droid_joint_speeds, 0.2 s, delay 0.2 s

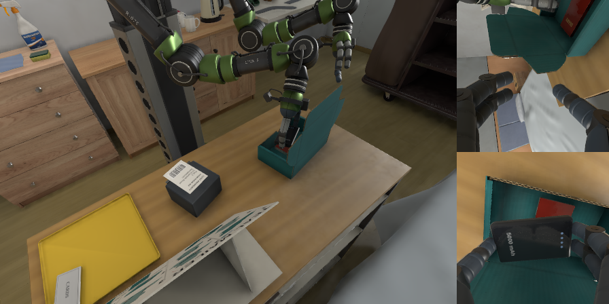R joints -32 30 73 -42 -109 -88, 586 7 925, 0 0 -100, -30 95 0, 88, tips 0 -53 145, 12 52 147, -12 52 147. L joints 23 17 101 28 -108 -73, 608 257 1034, 48 -79 -38, -14 36 -92, 48, tips 0 33 146, 12 -32 147, -12 -32 146. Torso joints 669. Base. Camera 867 -492 1430, -52 46 -72, 71 70 -8

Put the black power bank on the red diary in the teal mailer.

[0.00, 0.01, -0.02, 0.00, 0.01, 0.01, 0.42, 0.000, 0.000, 0.000, 0.000, 0.000, 0.000, 0.000, 0.000, 0.000, 0.00, 0.00, 0.00, 0.00, 0.00, 0.00, 0.62, 0.000, 0.000, 0.000, 0.000, 0.000, 0.000, 0.000, 0.000, 0.000, 0.000, 0.000, 0.000, 0.00]
